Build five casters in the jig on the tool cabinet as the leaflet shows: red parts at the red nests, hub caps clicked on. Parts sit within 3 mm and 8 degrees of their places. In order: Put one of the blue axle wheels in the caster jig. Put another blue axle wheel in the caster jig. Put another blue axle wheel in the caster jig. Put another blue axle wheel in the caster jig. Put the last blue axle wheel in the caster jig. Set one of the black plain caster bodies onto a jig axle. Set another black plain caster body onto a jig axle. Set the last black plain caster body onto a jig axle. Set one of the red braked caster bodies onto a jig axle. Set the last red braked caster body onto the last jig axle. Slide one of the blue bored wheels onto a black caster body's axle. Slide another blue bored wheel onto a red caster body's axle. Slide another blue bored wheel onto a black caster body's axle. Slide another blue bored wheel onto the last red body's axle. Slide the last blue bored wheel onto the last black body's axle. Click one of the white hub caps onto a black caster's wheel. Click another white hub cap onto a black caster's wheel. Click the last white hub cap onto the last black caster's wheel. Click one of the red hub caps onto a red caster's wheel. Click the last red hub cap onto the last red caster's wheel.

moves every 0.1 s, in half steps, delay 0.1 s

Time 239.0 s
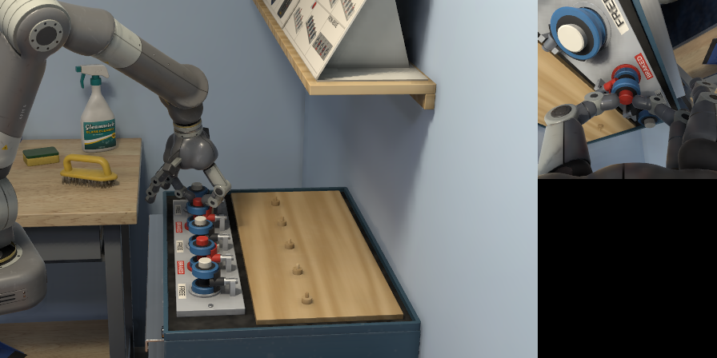C522 R467688694509597521412498547019t500476658i530607670m500518660r470606670e406576611

Ri500503498r500504498
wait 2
R500500500t500501499m500498499
R500502500t500499500i500499501m500499500r500499501
Rt500498500m500501500
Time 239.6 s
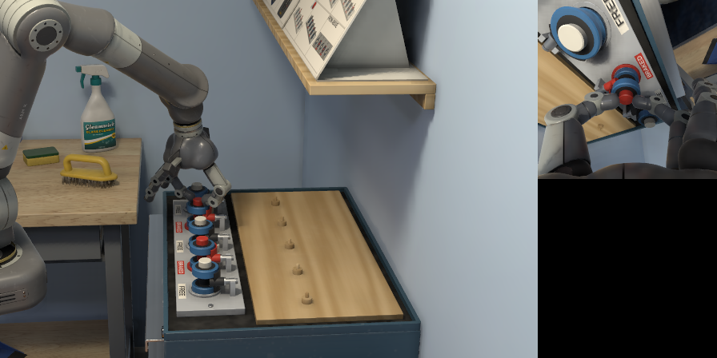C522 R467688694509597521412498547020t500475658i530609668m500518660r470610668e406576611

R498496499t500497500m500503500
R498482499t500496500m500504500
R498470499t500493500i500504497m500510500r500504497
R495462494t500488503i500510493m500517503r500510493
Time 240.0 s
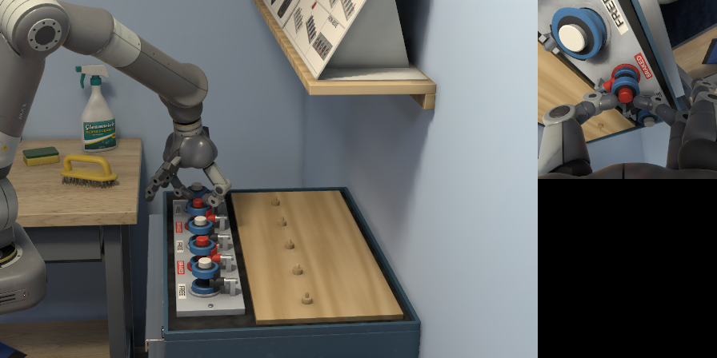C522 R467686694509597521411498547026t500472658i530608669m500521661r470609669e404575611

R487460488t500485512i500512491m500523515r500512491
R479458484t500474518i500511491m500525517r500511492e448484503
R478456483t500471515i500507494m500527513r500507494e454490491
R476452482499500502500t500469508i500505496m500525505e475500464
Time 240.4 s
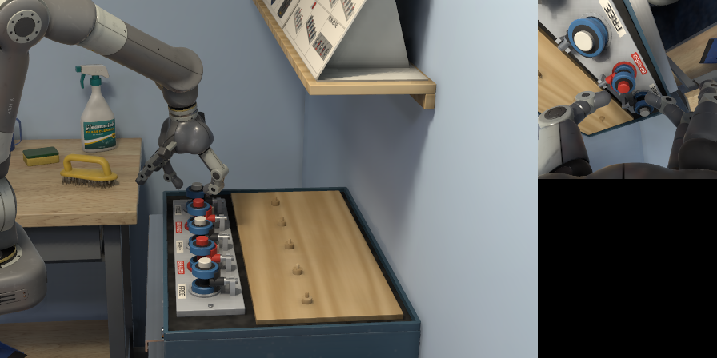C522 R464677691509597521412498547073t500452671i530620660m500548676r470622660e393572610

R474444478t500472502m500527501r500502498e486508442
R471440476t500471499i500501499m500528499r500504496e483510440
R473448480t500483500m500519500
R478460483t500489500m500514499e498512456
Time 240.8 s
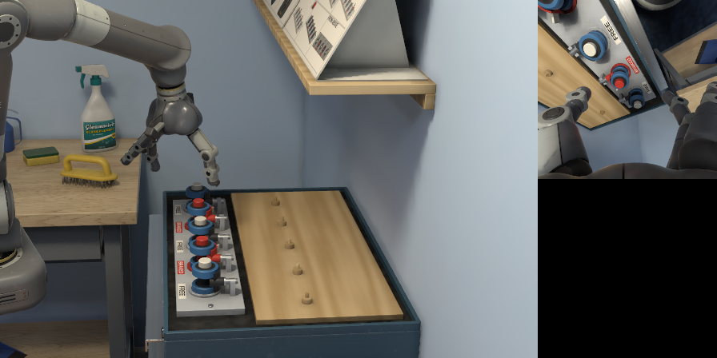C522 R458664686509597521412498547141t500417677i530624658m500581678r470622660e389574597

R486474489i500503497m500506500e508514463
R493484492t500495499e510510477
R497492498t500496499
R497498500
